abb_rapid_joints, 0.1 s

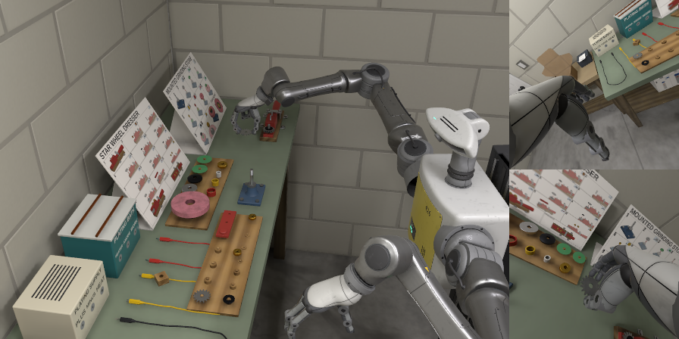R joints 79 102 -76 105 81 -58 45, 614 -582 142, 1 1 -100, 96 -29 0, 40, tips 14 22 134, 26 79 135, 7 78 135, -11 47 61. L joints 18 89 21 138 89 -93 52, 461 401 202, 0 0 -100, -100 0 0, 104, tips 9 10 133, 25 -112 135, 7 -113 135, -11 -113 131. Torso joints 615. Base. Camera 610 1180 1083, -1 -85 -53, -100 2 0
T_ROB_R: MoveAbsJ [78.9,101.6,-75.8,104.7,80.7,-58.5,45.2], vmax, fine, tool0;
T_ROB_R: g_MoveTo 40.3;
T_ROB_R: Set_thumb [13.9,22.3,134.0];
T_ROB_R: Set_index [25.6,79.3,135.4];
T_ROB_R: Set_middle [6.7,78.4,135.1];
T_ROB_R: Set_ring [-10.8,46.6,60.5];
T_ROB_L: MoveAbsJ [18.1,89.1,21.1,137.6,88.8,-93.4,52.0], vmax, fine, tool0;
T_ROB_L: g_MoveTo 103.7;
T_ROB_L: Set_thumb [8.8,9.9,133.1];
T_ROB_L: Set_index [24.9,-112.5,134.8];
T_ROB_L: Set_middle [6.5,-112.5,135.3];
T_ROB_L: Set_ring [-11.4,-113.3,131.3];
Set_torso [615.2];
Set_base [0.0,0.0,0.0];

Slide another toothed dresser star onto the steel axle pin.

T_ROB_R: MoveAbsJ [76.8,105.3,-75.6,100.7,86.3,-55.0,35.0], vmax, fine, tool0;
T_ROB_R: g_MoveTo 25.4;
T_ROB_R: Set_thumb [12.9,33.3,132.0];
T_ROB_R: Set_index [25.4,74.3,134.1];
T_ROB_R: Set_middle [6.6,73.9,134.0];
T_ROB_R: Set_ring [-10.8,46.7,60.5];
T_ROB_L: MoveAbsJ [18.1,89.1,21.0,137.6,88.8,-93.4,52.0], vmax, fine, tool0;
Set_base [0.0,0.1,0.0];
